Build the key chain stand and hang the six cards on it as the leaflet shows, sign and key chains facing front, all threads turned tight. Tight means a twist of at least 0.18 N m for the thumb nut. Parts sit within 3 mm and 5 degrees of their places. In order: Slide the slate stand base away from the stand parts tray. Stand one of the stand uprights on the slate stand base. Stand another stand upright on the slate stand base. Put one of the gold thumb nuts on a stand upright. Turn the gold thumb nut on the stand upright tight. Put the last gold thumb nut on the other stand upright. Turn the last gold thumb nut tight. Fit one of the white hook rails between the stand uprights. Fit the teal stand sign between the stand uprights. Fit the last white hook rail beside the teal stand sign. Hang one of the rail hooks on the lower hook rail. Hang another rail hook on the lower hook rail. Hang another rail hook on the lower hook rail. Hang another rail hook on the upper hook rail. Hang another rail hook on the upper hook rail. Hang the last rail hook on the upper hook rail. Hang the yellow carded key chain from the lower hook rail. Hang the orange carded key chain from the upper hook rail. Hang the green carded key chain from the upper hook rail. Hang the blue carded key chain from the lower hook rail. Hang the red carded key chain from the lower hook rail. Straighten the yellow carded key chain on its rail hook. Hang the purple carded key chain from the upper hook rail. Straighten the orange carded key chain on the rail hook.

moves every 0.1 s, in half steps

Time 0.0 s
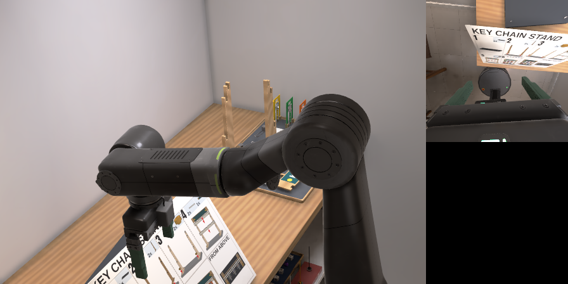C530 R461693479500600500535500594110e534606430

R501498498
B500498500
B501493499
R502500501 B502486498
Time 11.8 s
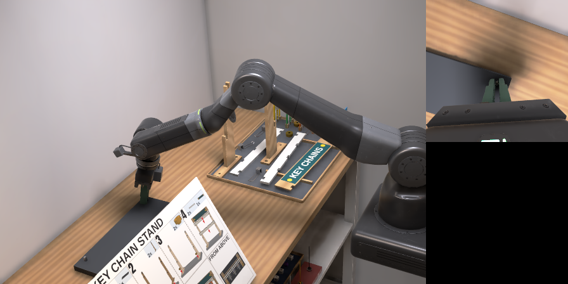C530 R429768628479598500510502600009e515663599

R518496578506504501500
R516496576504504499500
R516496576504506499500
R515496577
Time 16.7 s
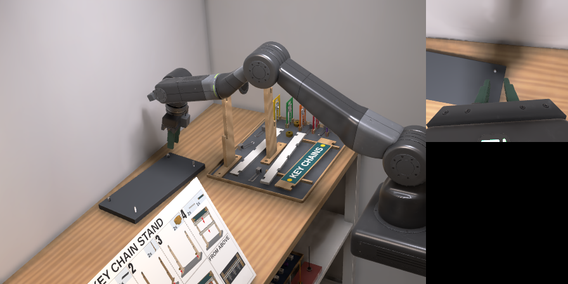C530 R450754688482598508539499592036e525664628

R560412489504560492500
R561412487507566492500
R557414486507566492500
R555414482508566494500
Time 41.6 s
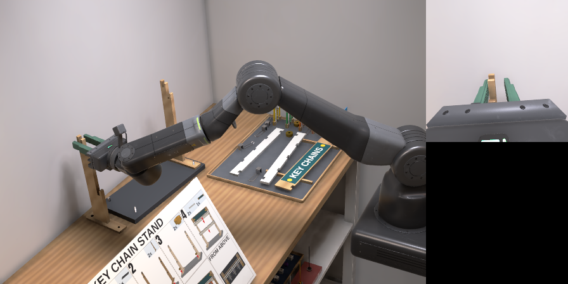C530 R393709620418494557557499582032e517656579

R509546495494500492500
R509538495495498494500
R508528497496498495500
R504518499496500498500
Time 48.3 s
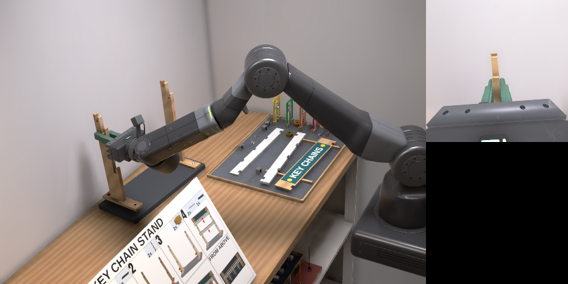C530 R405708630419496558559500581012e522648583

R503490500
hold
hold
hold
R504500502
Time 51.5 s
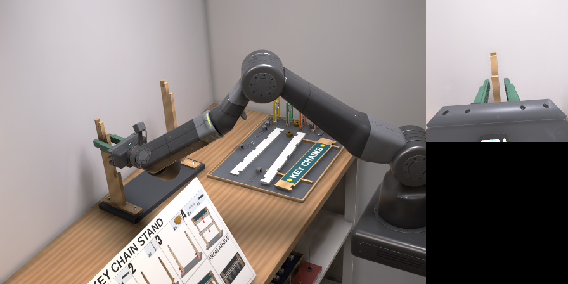C530 R405713630419495559559500581032e520651583

R511498494
R523500487
R537500479499498498500
R551500478499496496504
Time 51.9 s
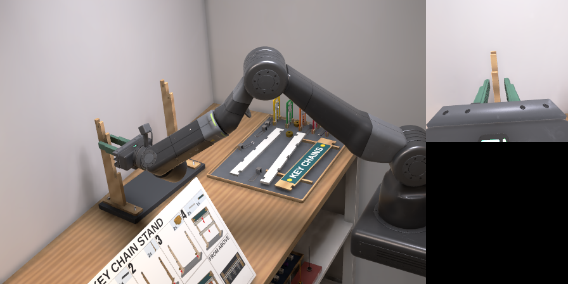C530 R410714627418496558558500582032e522649582

R565504489497490490500
R573510506496484482500
R585518527492478473500
R598528540490476465500
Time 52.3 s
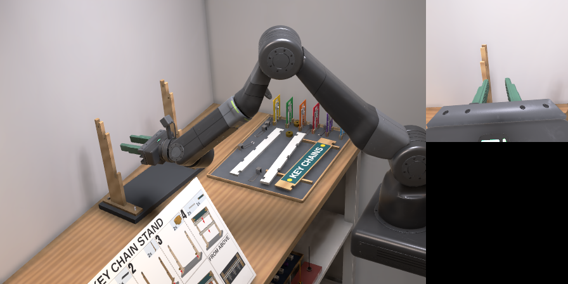C530 R426717629412512546546495589036e531637584

R614536551488482461500
R620544553488490461500
R621546557488496466500
R619544564488500469500
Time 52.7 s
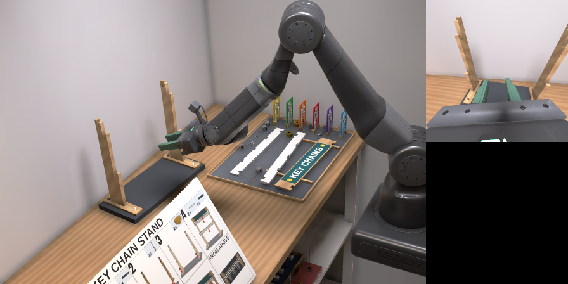C530 R451727641416538538538492592036e544626593

R615542572489506473500
R609538577491512476500
R603536582492516481500
R600534585494518482500
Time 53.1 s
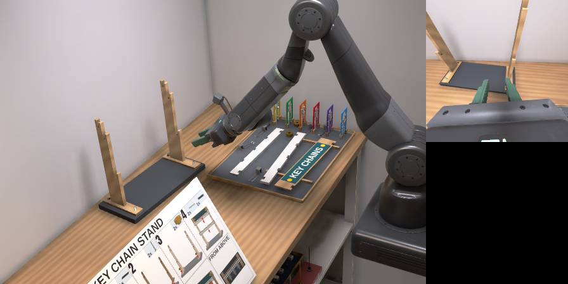C530 R474735657427554541544492589036e552622601

R600534585492518483500
R600534585492518483500
R600534585492520483500
R598536583490520485500
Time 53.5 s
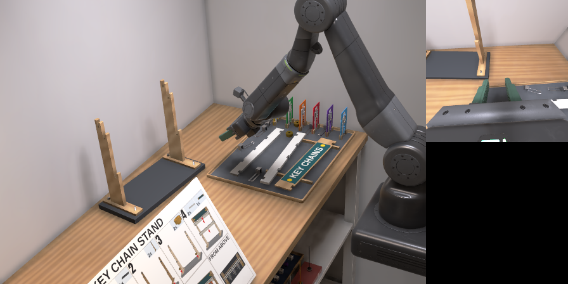C530 R494742675440565547555491583036e557622611

R597536581489518486500
R597538581488516484500
R599538580485516484500
R600538579483514485500
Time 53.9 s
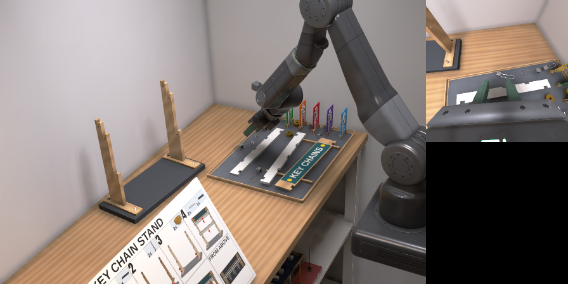C530 R514750692453576545563493577036e562624623

R605538578482514484500
R608538576480512485500
R613536569478512484500
R609532562477510487500
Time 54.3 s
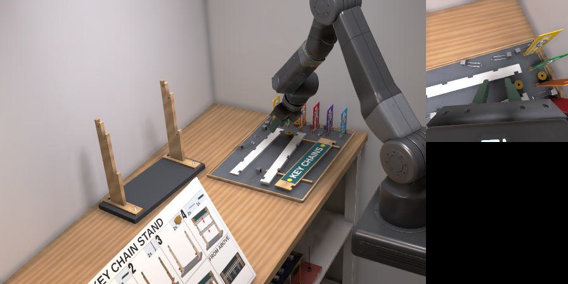C530 R537758708465587536569498572036e570628636

R590532549481508489500
R564530536487506493500
R534518517
hold
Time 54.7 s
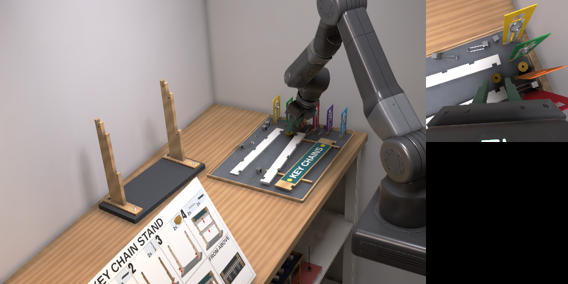C530 R548763715470591530571501570036e576632646

R500498497
hold
hold
hold
R499498496
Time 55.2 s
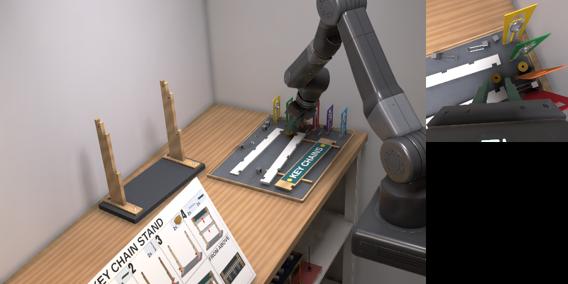C530 R548763715470591530571500570036e576632646

R498498494
hold
hold
hold
R497506500
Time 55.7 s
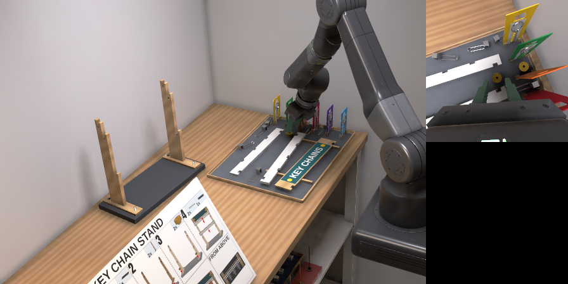C530 R548763714470591530571500570036e575632645

R494514502
R491526505
R491530507
R494524505
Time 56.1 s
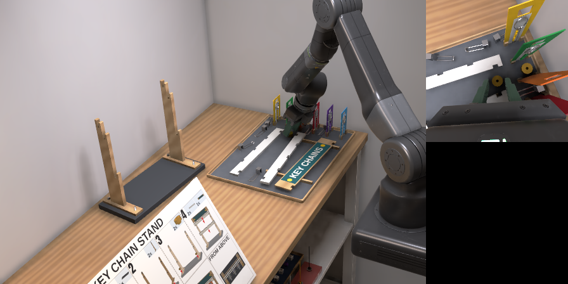C530 R546768715470591530571500570036e573636649

R497514502
R497504500500502500500
R499500498
hold
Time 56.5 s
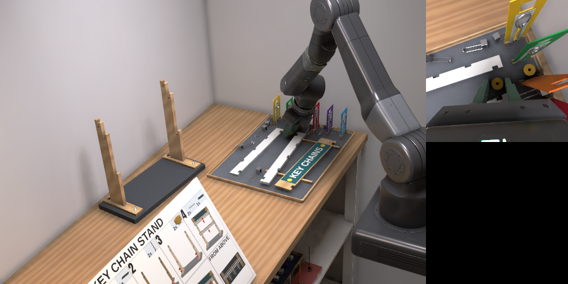C530 R545771716470591530572501569036e572638650

R500498497500500500464
hold
hold
hold
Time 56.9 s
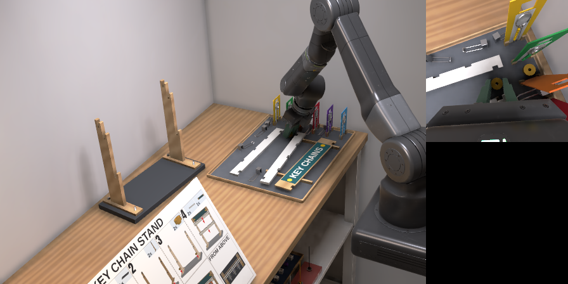C530 R545771716470591530572501569025e572638650

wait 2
R505484493
R507470487502498499500
R498458471500492497500
R478458456499486496500
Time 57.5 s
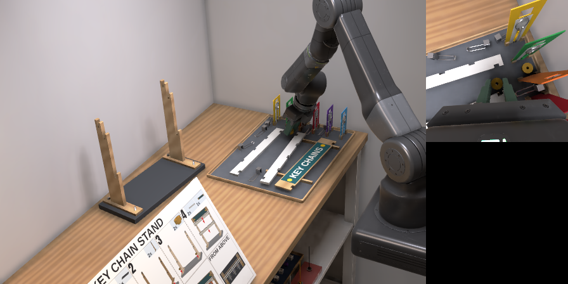C530 R546766713470591529570500571025e573634646

R443468438498474494500
R415482424497464492500
R397490418497458492500
R393492416497458492500
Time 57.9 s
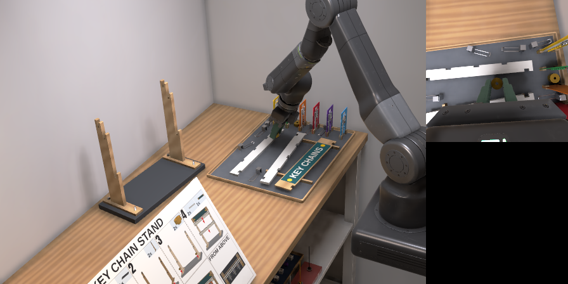C530 R530761699470593521551498586025e566630637

R394492413497458492500
R394494413497456492500
R395494415496456495500
R393492416496456495500
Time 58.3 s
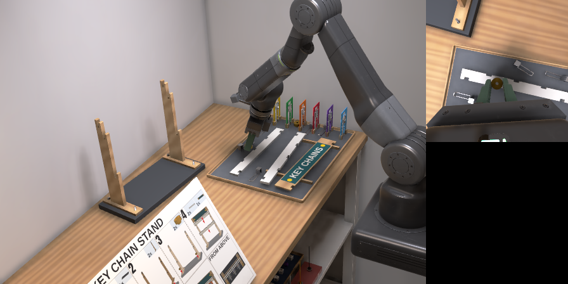C530 R507760681470595509522498598025e556631628

R395492415496456498500
R394492413496456498500
R395494415496456501500
R393492416496456501500
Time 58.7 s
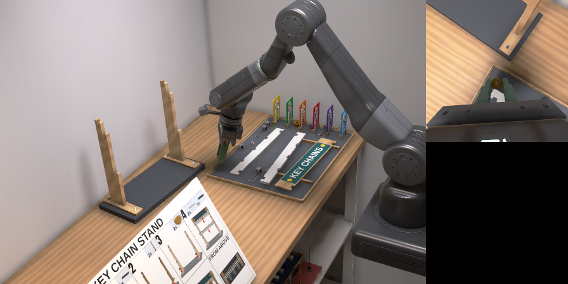C530 R484759663471596497490500599025e545634619

R393492416495456504500
R393492416494456505500
R396492416495456507500
R395492418496456508500
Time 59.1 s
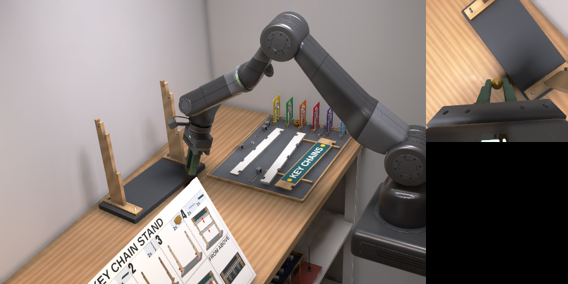C530 R461757645472595484458503591025e535641613

R395492418495456509500
R395492418495458509500
R395492418496458511500
R400492418495460509500
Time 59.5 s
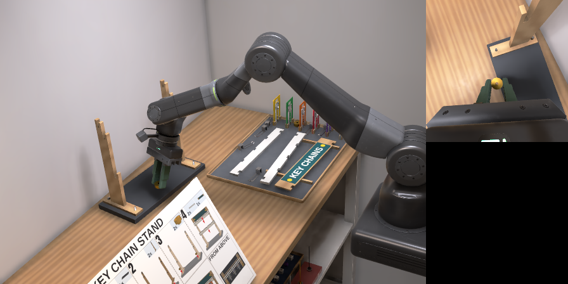C530 R438756628474593473432502573025e524651606

R416502431495466509500
R436512448496476508500
R465520469497488505500
R485518484
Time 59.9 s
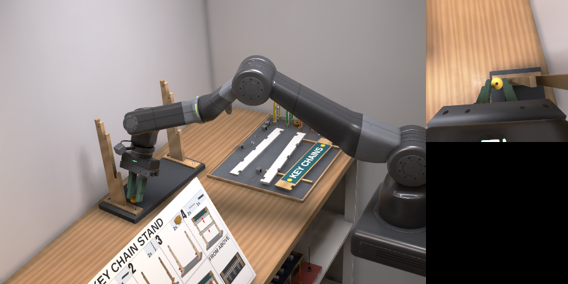C530 R425758616476591466419500559025e516663602

R498510497
hold
hold
hold
hold
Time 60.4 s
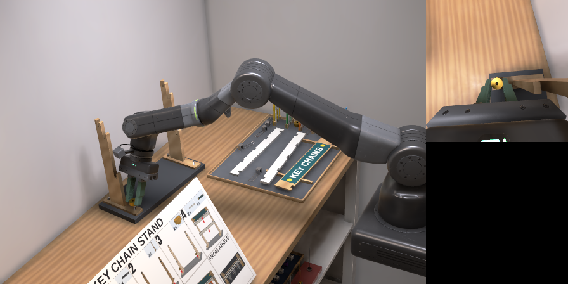C530 R423760615475590465419500559025e515665602

hold
hold
R504498502
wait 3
R502502503
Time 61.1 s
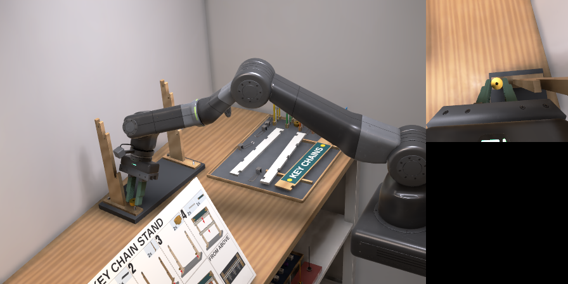C530 R424760615475590465419500559025e515664602

R502506503
R502510503
R504510502
R503510500
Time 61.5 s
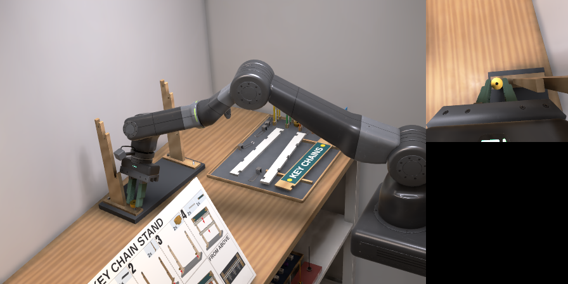C530 R424762616475590465419500559025e515666603

R503508500
R503506500
R503502500
hold
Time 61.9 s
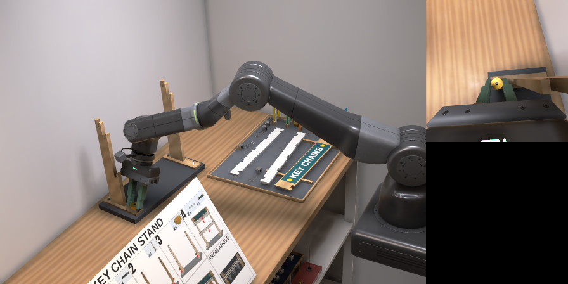C530 R424764616475590465419501559025e514667603

hold
R501500502500520500500
R501500502502546499500
R501500502502574499500
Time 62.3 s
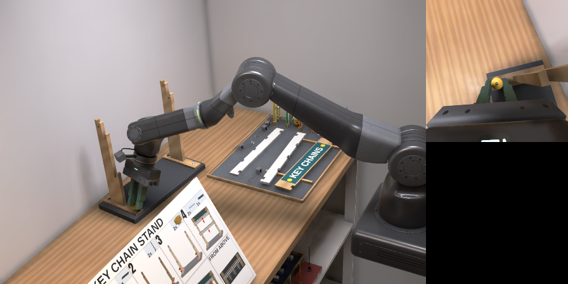C530 R424764616468591472434500575025e516663601

R501500502500592500500
R501500502500596500500
R502500503500590500500
R503500500498582501500
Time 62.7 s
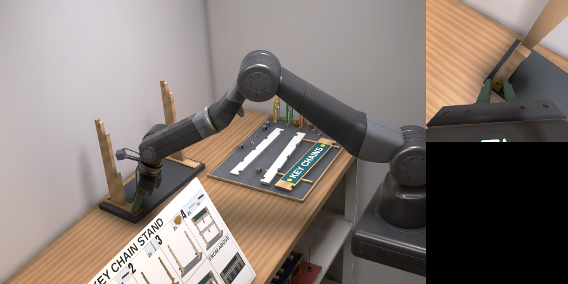C530 R424764616458591496489500599025e519655593

R503500500498576501500
R503500500497576500500
R503500500497578500500
R503500500497584500500
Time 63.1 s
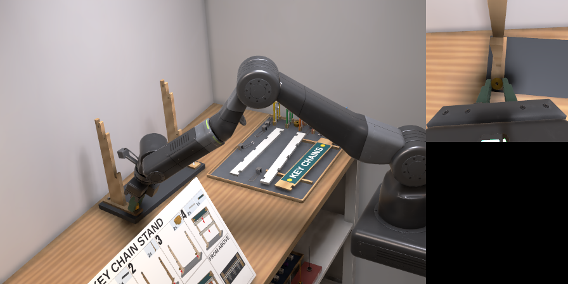C530 R424764617464590522551500586025e518656585

R503500500498590501500
R504500502498596501500
R504500502498600501500
R504500502498598501500
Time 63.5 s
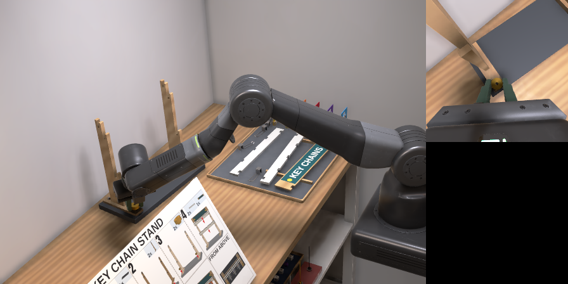C530 R424764617487590541595500532025e513665580

R503500500500588503500
R501500502500578503500
R501500502500568503500
R501500502500554503500
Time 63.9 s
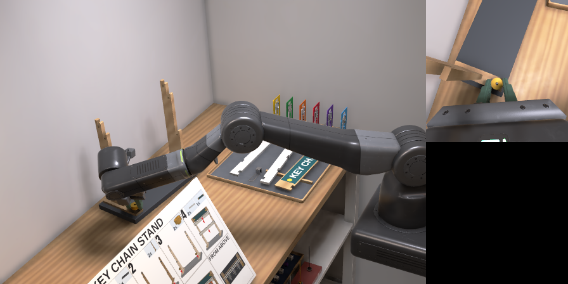C530 R424764617510590541597500478025e506681578

R501500502501538502500
R501500502501522502510
R500500500500510503508
R500500500498498501500
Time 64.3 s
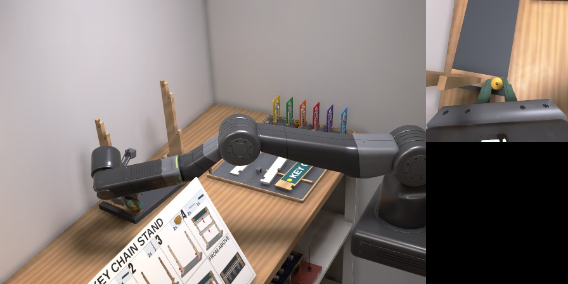C530 R424764617515590540593500464028e504691579

R500498500498484501500
R501498502498468501500
R503494500496452501500
R503496500493434501500
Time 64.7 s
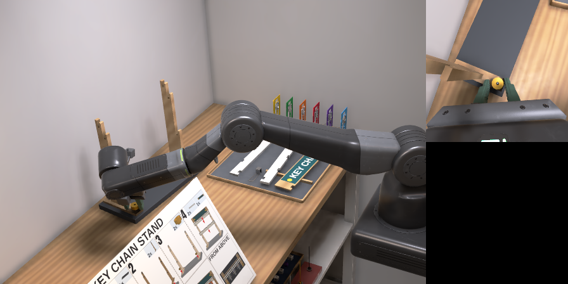C530 R424764617504591540600500491033e506681579

R503496500493418501500
R503496500492404499500
R502496499490392497500
R500498500491390495500
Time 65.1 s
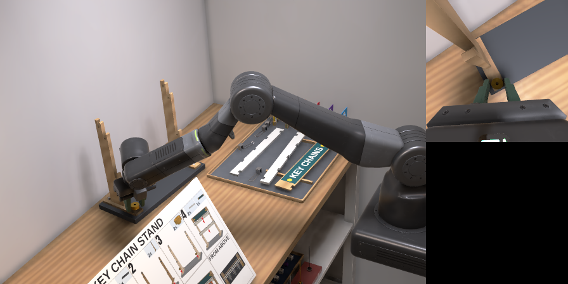C530 R424764617480594528581500559033e513664582

R500498500493392495500
R502498499495396494500
R503496500498398494500
R500496500500396497500
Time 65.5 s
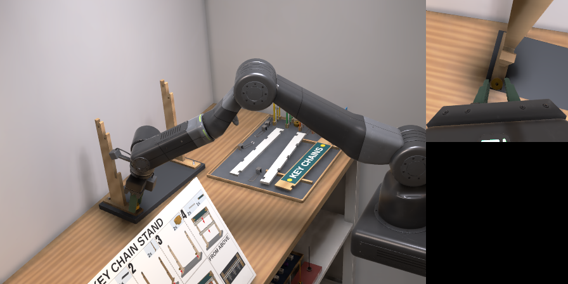C530 R424764616471595508527500596033e516659588

R502498499499394498500
R504500499499394498500
R503498500500406500500
R503496500501426502467
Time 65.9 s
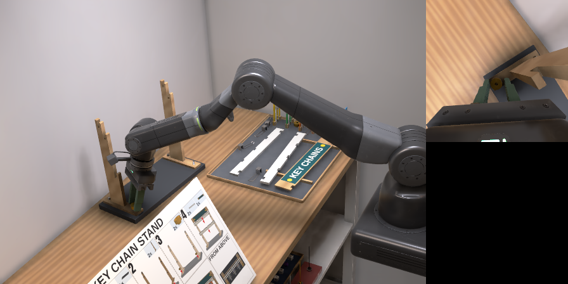C530 R424764616475596485449500586033e515662595

R503498498500454500500
R503498500500480500500
R503498500500510500500
R501498502500536500500
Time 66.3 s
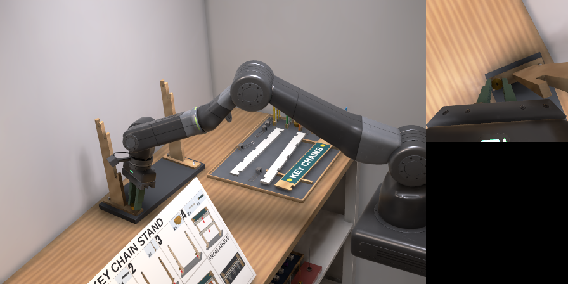C530 R424764616476596483443500582023e515663597

R501498502500564500500
R502498503500590500500
R502498503500604500500
R501498502500606500500
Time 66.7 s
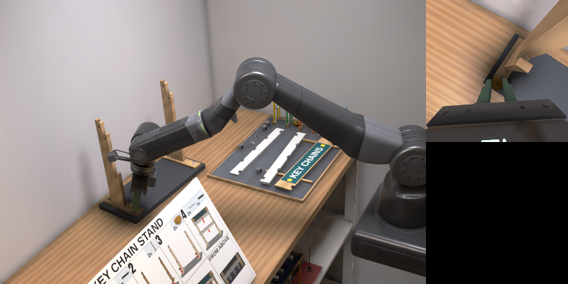C530 R424764616471596499496500600023e516659591

R503498500500606500500
R503498500500606500500
R503498500498606501500
R503498500498606501500
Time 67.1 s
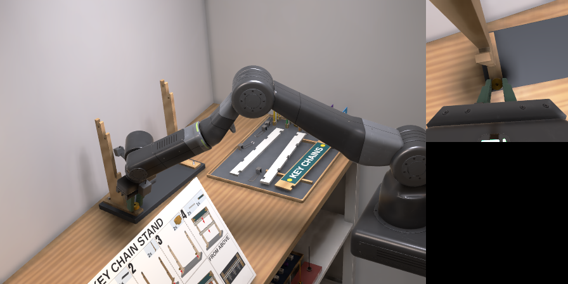C530 R424764617481596522574500567023e514662585

R503498500498606501500
R503498500498606501500
R503498500500602500500
R502498499501594502500
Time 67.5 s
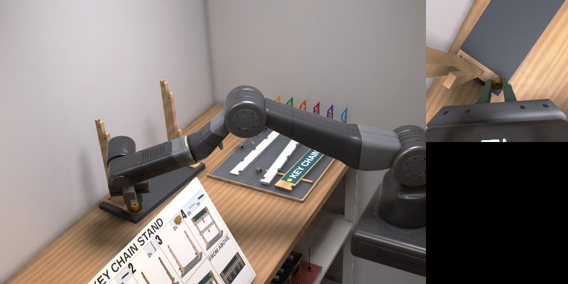C530 R424764617501596529600499498023e509673582

R500498500501576502500
R500498500500552503510
R500498500500530503500
hold
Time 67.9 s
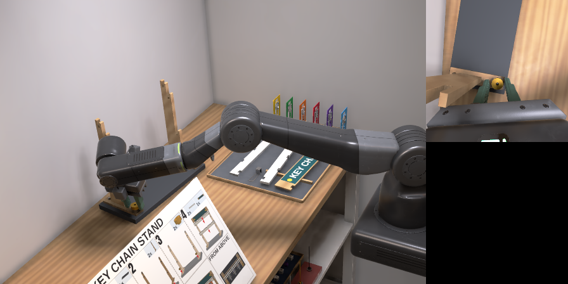C530 R424764617511596527593500464033e506684583

R502500499500492500500
R503498500500474500500
R503496500500448500500
R501496502500426500500
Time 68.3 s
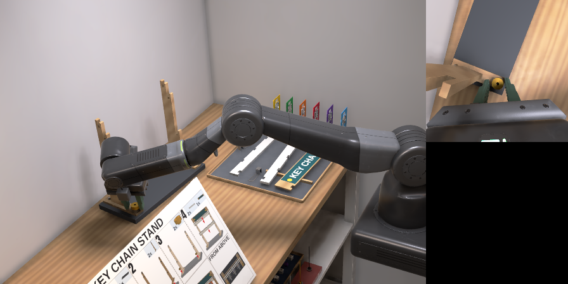C530 R424764616505596529599500483033e507679582

R501496502500410500500
R503498500498400501500
R502498499498396501500
R502496499500394500500
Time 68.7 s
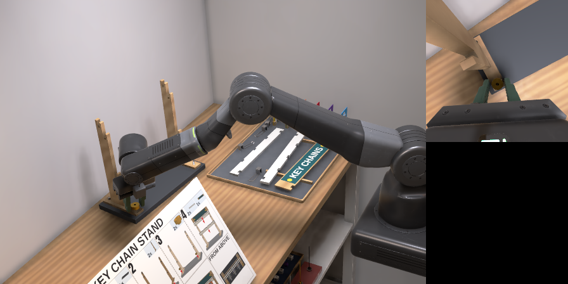C530 R424764616483596523580500560033e512665583

R500498500501394502500
R501498502500394500500
R503498500500394500500
R503496500500394500500
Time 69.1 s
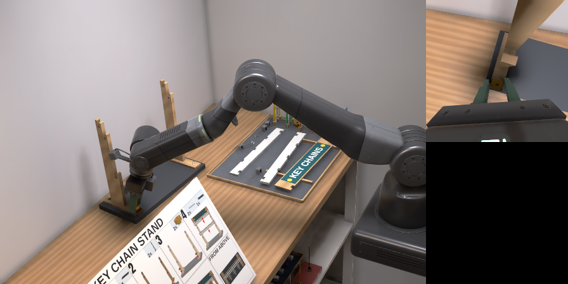C530 R424764616472596507525500597033e516659589

R504496499500394500500
R503498500500394500500
R502498499500408500500
R503498500500428500500
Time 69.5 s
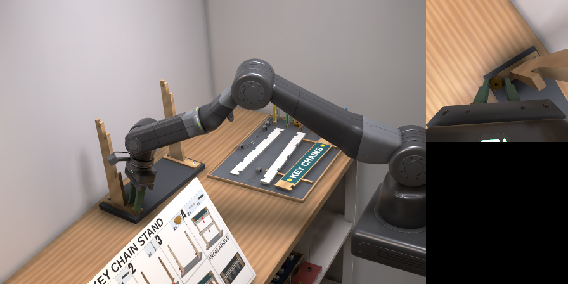C530 R424764616474596486454500589033e515662595

R503498498500456500500
hold
R503498500
hold
R503498500500500500467
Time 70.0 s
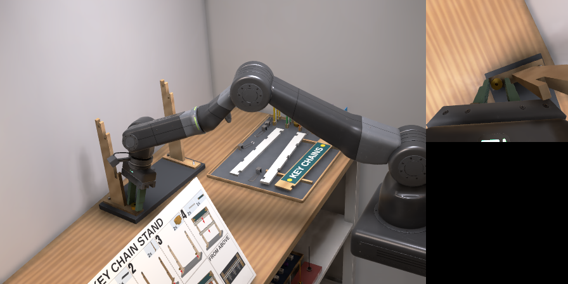C530 R424764616477596482437500578033e514664597

hold
hold
R503498500500514500500
R504498502500536500500
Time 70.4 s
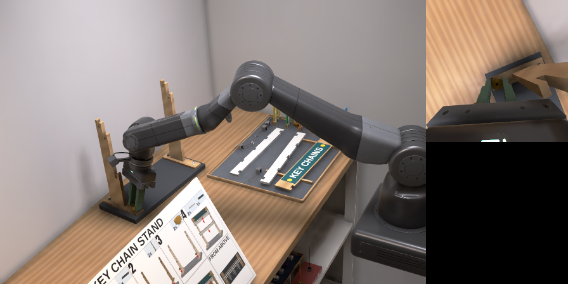C530 R424764616477596482440500580024e515664597

R504498502500564500500
R504498502500590500500
R504498502500602500500
R503498500500606500500
